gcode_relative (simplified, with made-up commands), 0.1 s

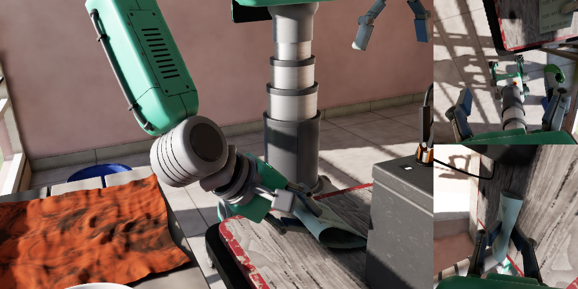R 522 -274 654, 1 78 -63, 0 -63 -78, 18. L 400 -35 865, 0 0 -100, 0 -100 0, 116. Camera 952 -550 975, -88 29 -37, 34 94 -6

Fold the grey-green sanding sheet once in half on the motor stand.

T1 G91 G1 X-0.3 Y-1.6 Z0.5 A0.0 B0.0 C0.0 S25.5
